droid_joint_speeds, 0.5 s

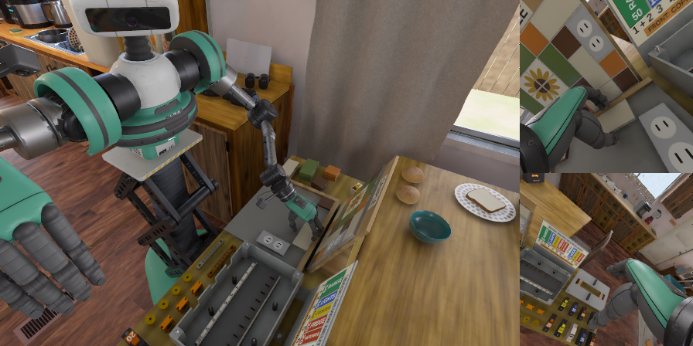R joints -5 94 48 103 93 -91 16, 408 -435 1291, 0 0 -100, 100 0 0, 96, tips 15 -12 123, 21 106 124, 4 106 125, -13 107 122, -28 104 102. L joints 41 31 -65 97 4 -65 66, 533 75 839, 18 1 -98, -98 1 -18, 54, tips 15 -12 124, 23 -81 125, 6 -81 126, -10 -40 65, -21 -39 59. Torso joints 322. Base. Camera 680 -458 1556, -39 64 -66, 85 53 2

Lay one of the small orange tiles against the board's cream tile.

[0.00, 0.00, 0.00, 0.00, 0.00, 0.00, 0.00, 0.00, 0.000, 0.000, 0.000, 0.000, 0.000, 0.000, 0.000, 0.000, 0.000, 0.000, 0.000, 0.000, 0.000, 0.000, 0.000, 0.01, 0.38, 0.11, 0.27, 0.31, 0.03, -0.12, 0.40, 0.000, 0.004, 0.000, 0.000, -0.005, 0.000, 0.000, -0.004, -0.002, 0.000, 0.000, 0.000, -0.001, 0.000, 0.002, -0.001, 0.000, 0.000, 0.000]
